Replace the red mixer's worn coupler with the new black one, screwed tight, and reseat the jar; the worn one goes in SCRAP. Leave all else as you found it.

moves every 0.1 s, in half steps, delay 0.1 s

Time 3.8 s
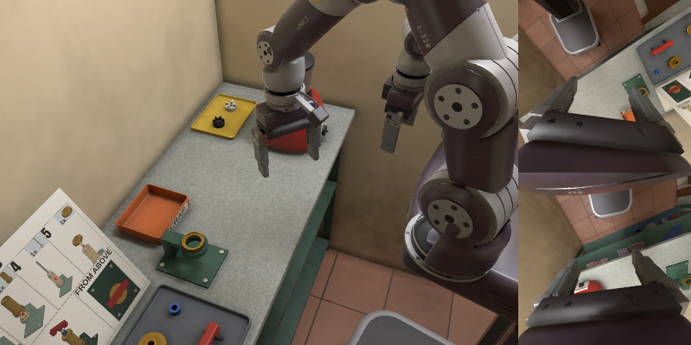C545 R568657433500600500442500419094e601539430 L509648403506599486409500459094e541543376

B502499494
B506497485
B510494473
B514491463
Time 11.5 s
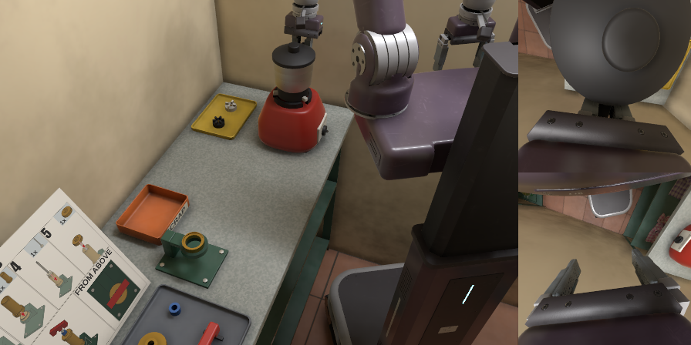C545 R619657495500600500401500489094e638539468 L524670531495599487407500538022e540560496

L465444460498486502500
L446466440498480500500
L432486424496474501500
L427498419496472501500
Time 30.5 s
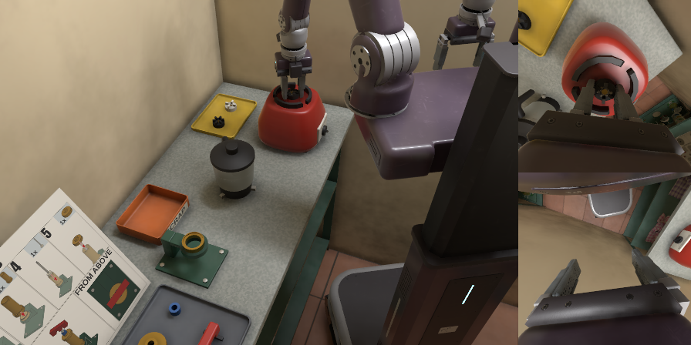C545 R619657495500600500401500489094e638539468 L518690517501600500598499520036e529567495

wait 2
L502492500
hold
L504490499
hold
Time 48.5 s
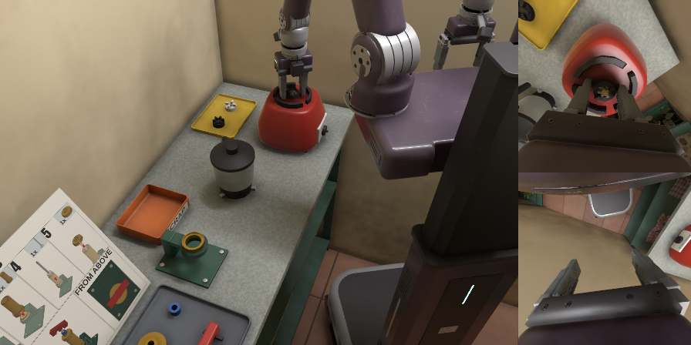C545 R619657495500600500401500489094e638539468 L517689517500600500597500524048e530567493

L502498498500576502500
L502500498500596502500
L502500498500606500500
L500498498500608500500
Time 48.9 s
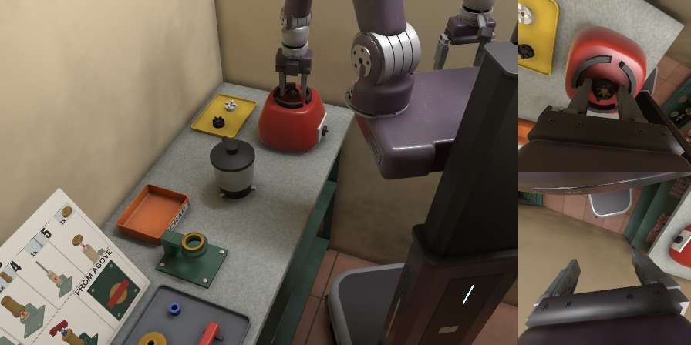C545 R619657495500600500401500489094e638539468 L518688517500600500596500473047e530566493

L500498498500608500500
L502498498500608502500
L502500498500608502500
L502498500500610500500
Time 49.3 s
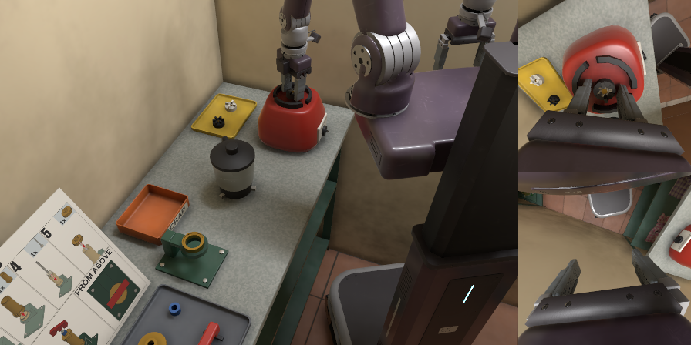C545 R619657495500600500401500489094e638539468 L518688517500600500549500413047e530566493

L502498498498610500500
L502498498500608502500
L502500498500610502500
L502500498500608502500
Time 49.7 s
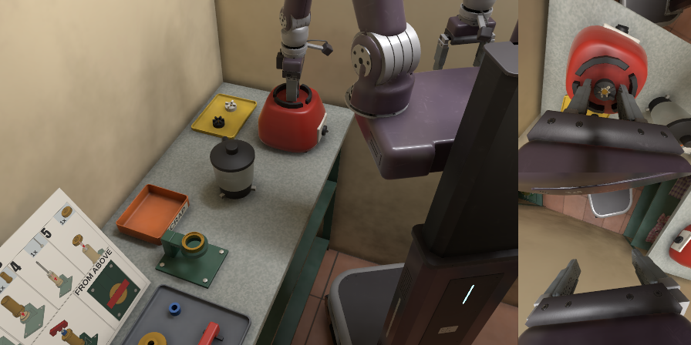C545 R619657495500600500401500489094e638539468 L518688517500600500482500402047e530566493

L502498498498608500500
L500498500498606500500
L500498500500610502500
L502500498500610502500
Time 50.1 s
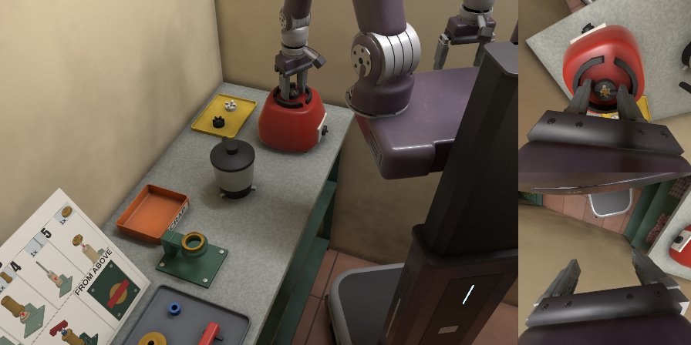C545 R619657495500600500401500489094e638539468 L518689517500600500418500443047e530567493

L502498498500608502500
L502498498498608502500
L502498498500608502500
L502500498500608500500
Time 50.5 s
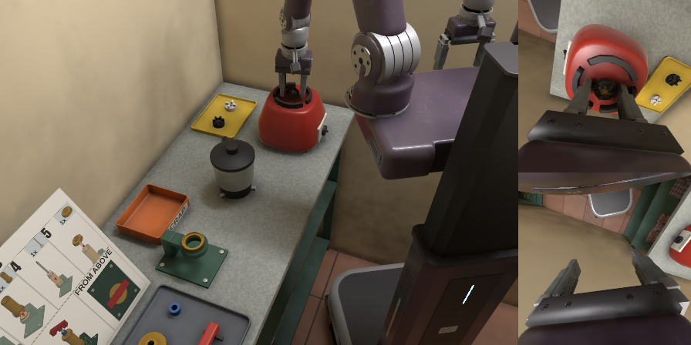C545 R619657495500600500401500489094e638539468 L518689517500600500404500528047e530567493

L500500498500608500500
L500498498500608502500
L502498498500610502500
L502498498500608502500
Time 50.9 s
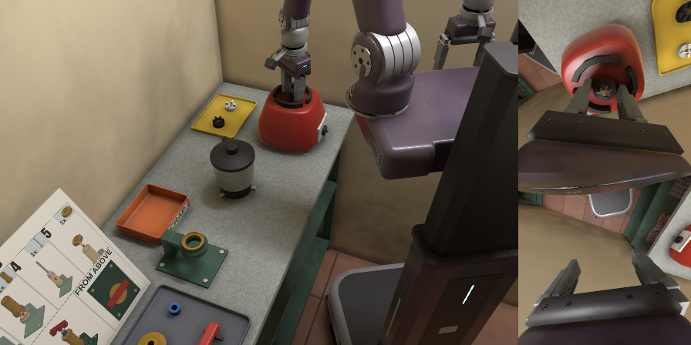C545 R619657495500600500401500489094e638539468 L518689517501600500452500588047e530567493

L502500500500608502500
L502498500500608502500
L502498498500608502500
L502498498500604502500
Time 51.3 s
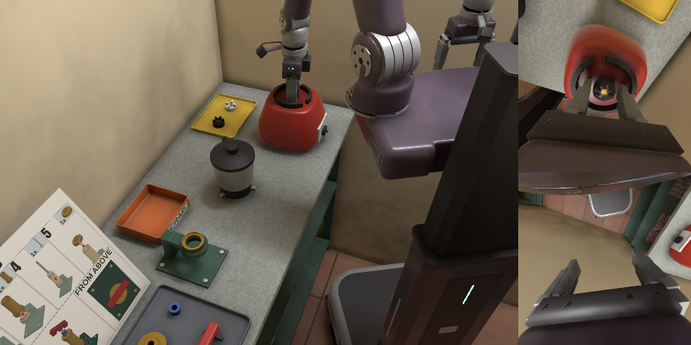C545 R619657495500600500401500489094e638539468 L518689517500600500529500596047e530567493

L502500498500578500500
L502498498500546500460
L500498498500518500460
L502498500500496500462
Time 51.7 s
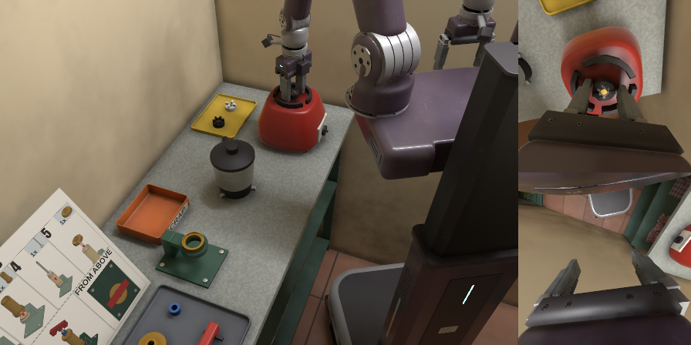C545 R619657495500600500401500489094e638539468 L518689517501600500574499567047e530567493

L502498500500472502500
L502498500500450500500
L502498500500424500500
L502498500500404500500
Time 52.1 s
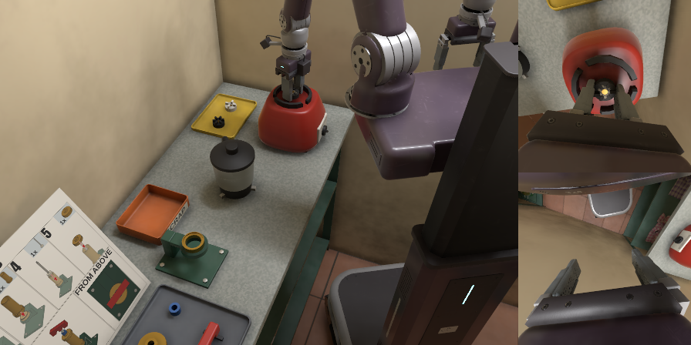C545 R619657495500600500401500489094e638539468 L518689517500600500569500573037e530567493

L502496500500394500500
L502496500500390498500
L502496500502392498500
L502496500502392500500
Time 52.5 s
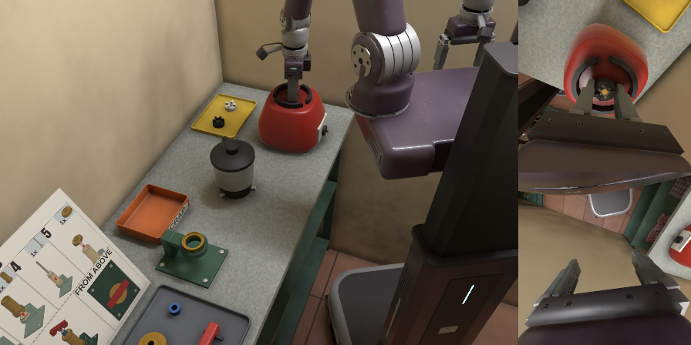C545 R619657495500600500401500489094e638539468 L518689517500600500507500600037e530567493

L502496500502394500500
L502496498502392498500
L502496498502392498500
L502496498502390500500
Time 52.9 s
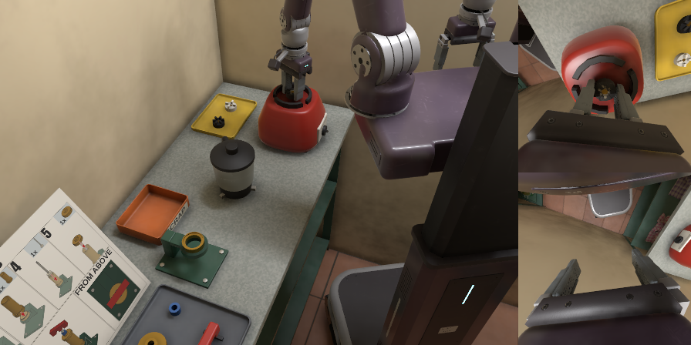C545 R619657495500600500401500489094e638539468 L518689517500600500428500569037e530567493

L502496498502394500500
L504496498502394498500
L504496498502394500500
L504496498502392500500
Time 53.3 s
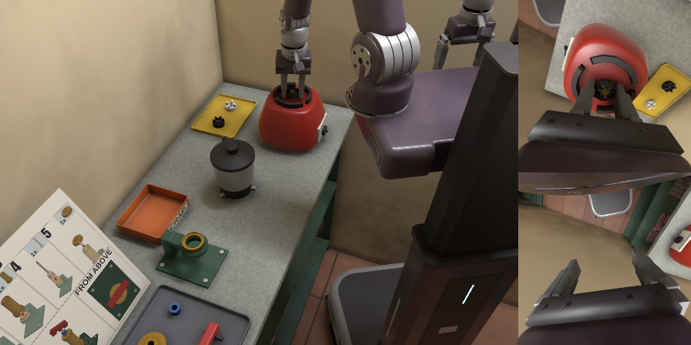C545 R619657495500600500401500489094e638539468 L517689517500600500400500499037e530567493

L504496498502392498500
L504494498502390498500
L504494498502390500500
L504494498502392498500
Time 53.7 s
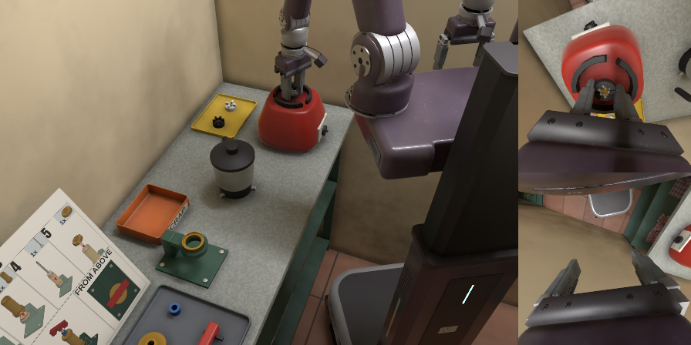C545 R619657495500600500401500489094e638539468 L517689517500600499430499429037e530567493

L504494499504392498500
L506494499504392499500
L506494499504392499500
L506494499504392499500
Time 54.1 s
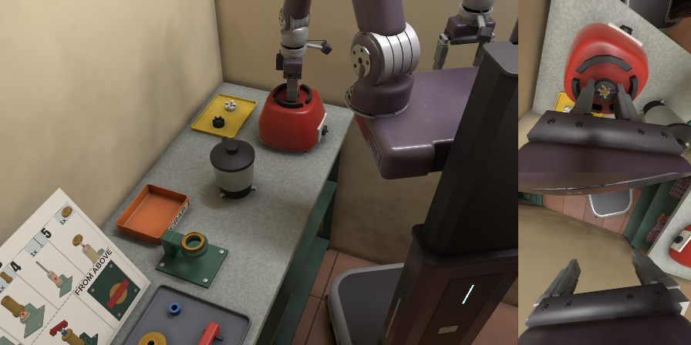C545 R619657495500600500401500489094e638539468 L517689517500600499501499400037e530567493

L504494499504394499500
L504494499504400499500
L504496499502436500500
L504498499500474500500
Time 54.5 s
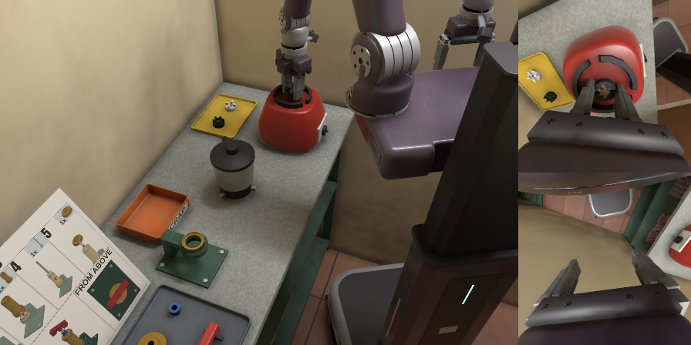C545 R619657495500600500401500489094e638539468 L517689517500600500563500422037e530567493

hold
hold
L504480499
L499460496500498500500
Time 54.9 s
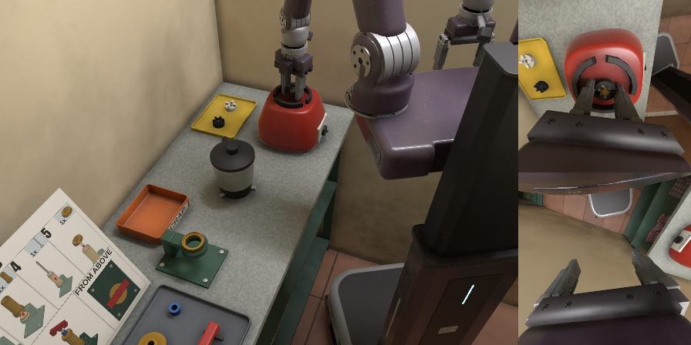C545 R619657495500600500401500489094e638539468 L517688517500600500577500436037e530567493

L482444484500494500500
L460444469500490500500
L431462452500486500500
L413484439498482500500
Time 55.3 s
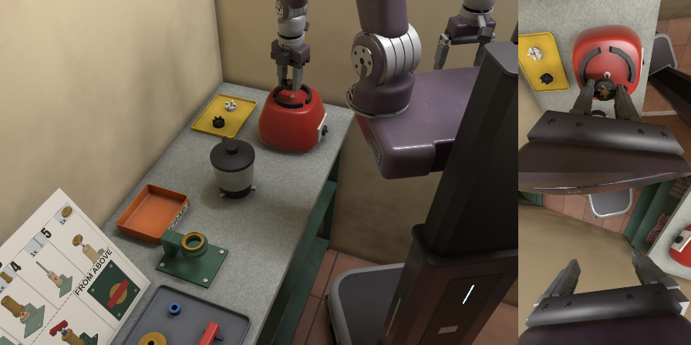C545 R619657495500600500401500489094e638539468 L514679515500600501580501439038e530560486

L405498434498482500500
L405500436498484500500
L405500434498482502500
L407498433498482502500
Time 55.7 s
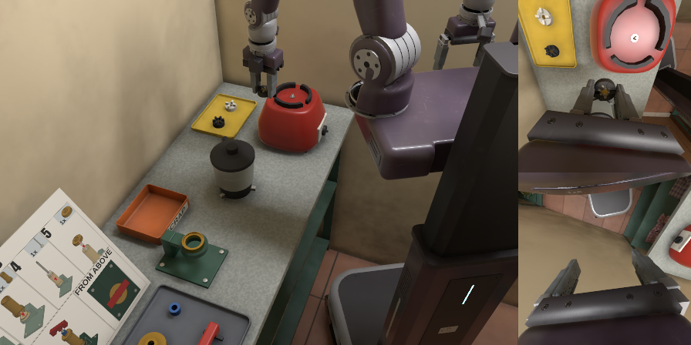C545 R619657495500600500401500489094e638539468 L495677502501600501587499450037e519559478

L407498433498482502500
L407498433498482502500
L407500433498484502500
L408504431498484502500
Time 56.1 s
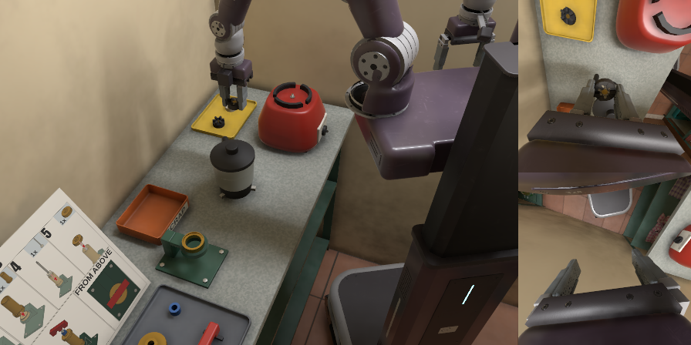C545 R619657495500600500401500489094e638539468 L475677489501600501593499462037e508562469

L410510429498482502500
L414516428498482502500
L418524424498482502500
L423532421498482502500
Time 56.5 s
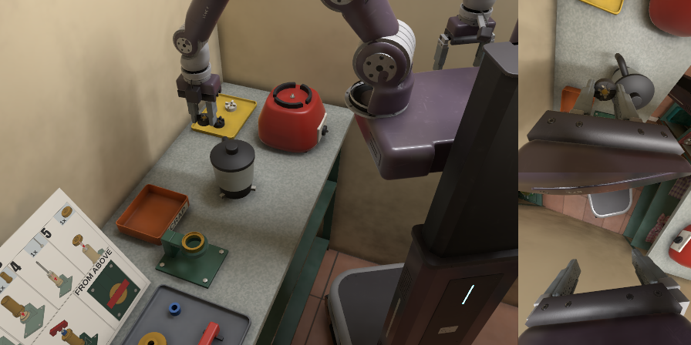C545 R619657495500600500401500489094e638539468 L457679475501600501597499474037e498568461

L427542421500482502500
L433548420500482502500
L437552417498482502500
L439552419499482504500
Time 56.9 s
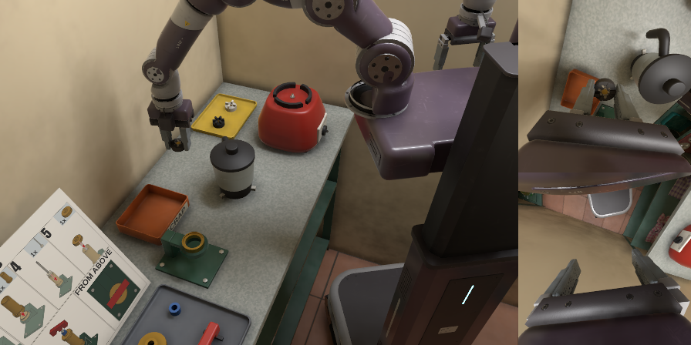C545 R619657495500600500401500489094e638539468 L443686462502600501599499485037e488579452

L439554419499482504500
L439554421498482502500
L444556425498484502500
L453554435498486502500
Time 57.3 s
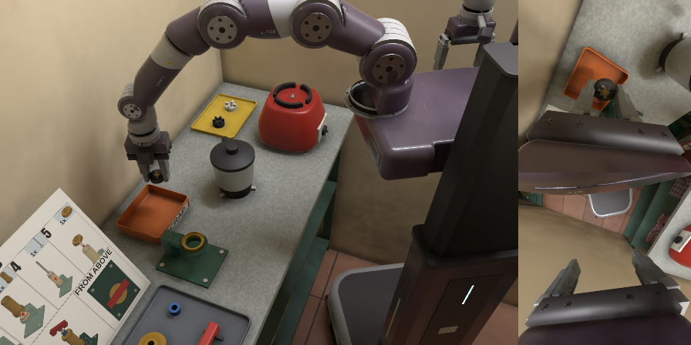C545 R619657495500600500401500489094e638539468 L430697445501600501600499499037e480595443

L471548459498490502500
L490536483
L499520496
L502508500500500502500
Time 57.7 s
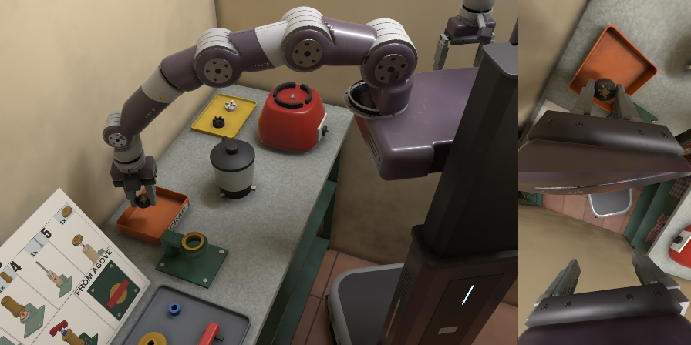C545 R619657495500600500401500489094e638539468 L422709435501600500600499508037e477610438

hold
hold
hold
L502512500
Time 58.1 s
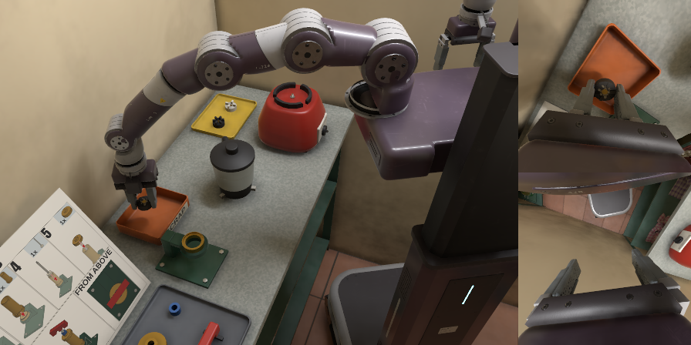C545 R619657495500600500401500489094e638539468 L422710435500600500600500508037e477611438

L504528501
L506542501
L504544501
L504538501
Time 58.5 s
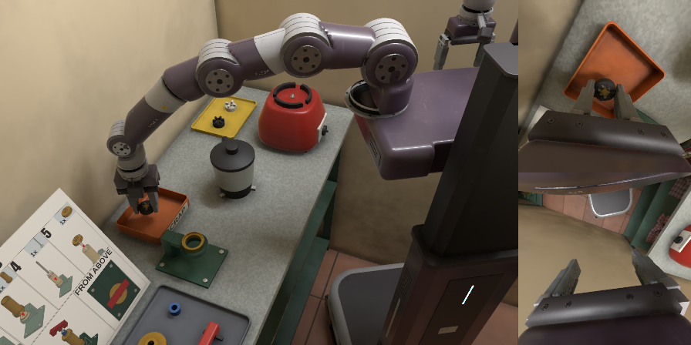C545 R619657495500600500401500489094e638539468 L422714435501600500600499508037e477616438

L502526502
L502518502
L502514500500500502512
L502506500
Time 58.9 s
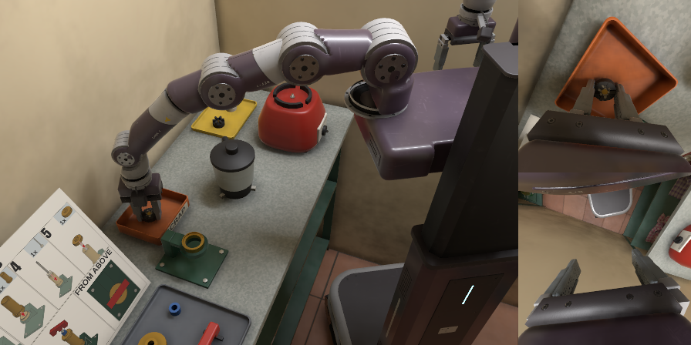C545 R619657495500600500401500489094e638539468 L422722435501600500600499508037e478623438

hold
L502498500
hold
hold
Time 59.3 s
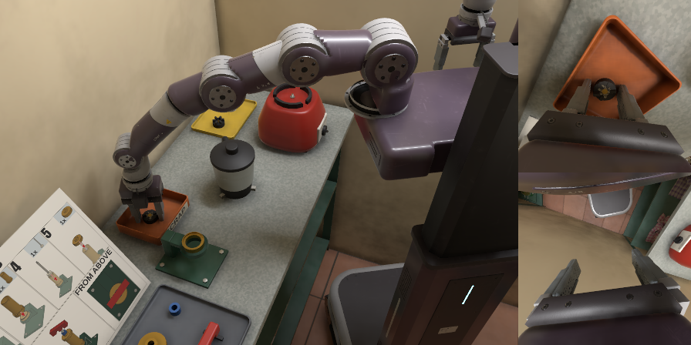C545 R619657495500600500401500489094e638539468 L422723435500600500600500508049e478624438

hold
L502478502
L504456503500502500500
L508432513500508500500
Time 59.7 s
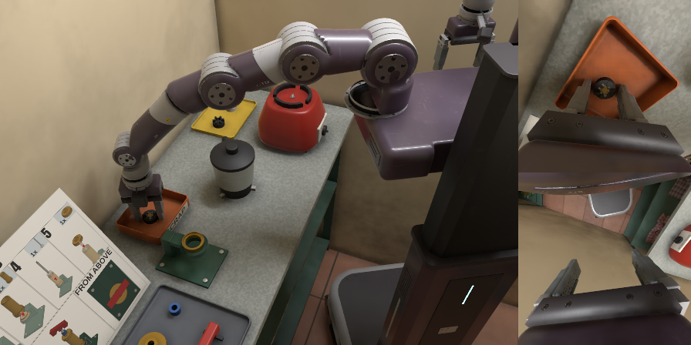C545 R619657495500600500401500489094e638539468 L422721435500600500600500507049e478622438

L514418530500514500500
L528432561500520498500
L540454590500524498500
L546472603500528498500
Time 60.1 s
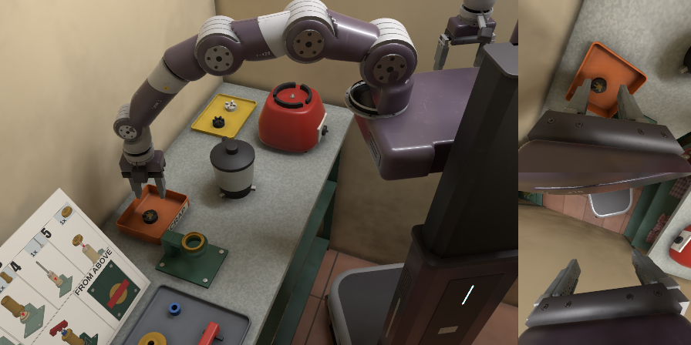C545 R619657495500600500401500489094e638539468 L426708444500600500600500496049e478605442

L544474605500528498500
L546476605500528498500
L546478605502528500500
L546482607502528500500
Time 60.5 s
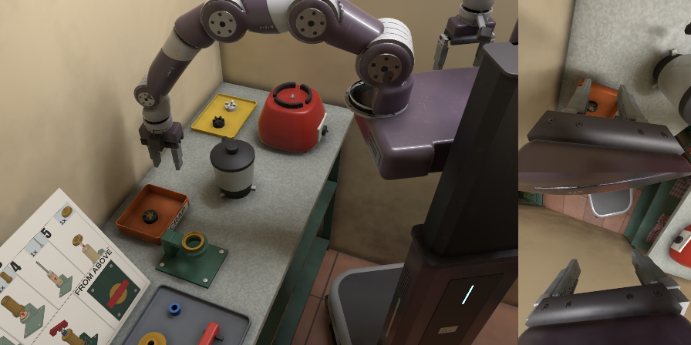C545 R619657495500600500401500489094e638539468 L435703465500600499597500477049e482595455

L546490607502528498500
L546498607500528498500
L546506609500528498500
L546512607502528500500
